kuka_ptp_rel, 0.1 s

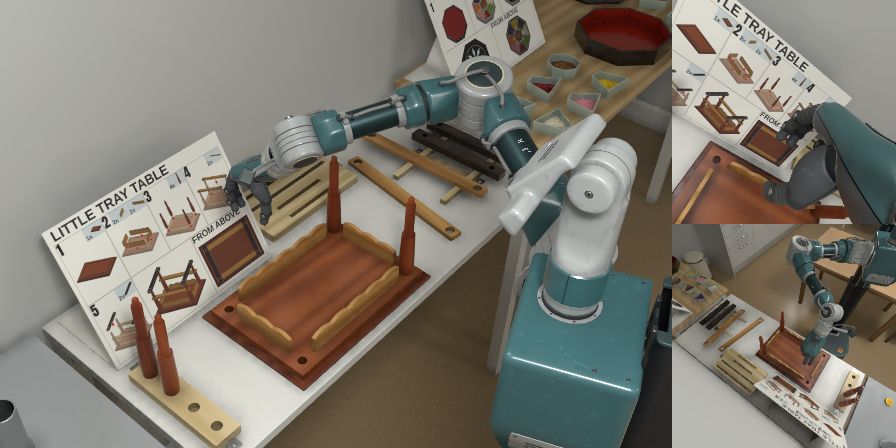R joints 111 54 -115 96 67 -63 71, 633 -267 271, 2 3 -100, 94 -35 1, 50, tips 15 14 125, 24 79 126, 6 80 126, -10 40 66, -22 39 60. Torso joints 702. Base. Camera 66 808 1308, 26 -70 -66, -94 -35 1

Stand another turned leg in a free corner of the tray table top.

PTP_REL {A1 -0.40, A2 -3.30, A3 0.40, A4 -1.00, A5 0.27, A6 -0.84, A7 2.12}
GRIP(49.8)
SET_torso({t1 -1.0})
